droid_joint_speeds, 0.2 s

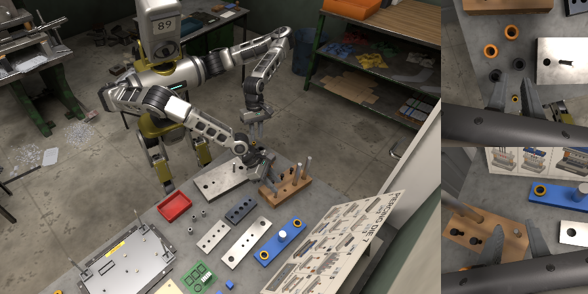R joints 116 -20 -145 60 -48 19 27, 596 157 109, 53 41 -75, 61 -79 0, 34. L joints 131 60 -124 129 -86 71 55, 385 219 144, 25 -4 -97, -17 -98 0, 21. Torso joints 388. Base. Camera 1025 -283 935, -61 32 -73, 50 87 -3

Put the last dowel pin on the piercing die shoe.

[-0.17, -0.04, -0.03, -0.10, -0.15, -0.04, 0.09, 0.69, 0.00, 0.00, 0.00, -0.01, 0.01, 0.01, -0.01, 0.81, -0.004, 0.000, 0.000, 0.00]
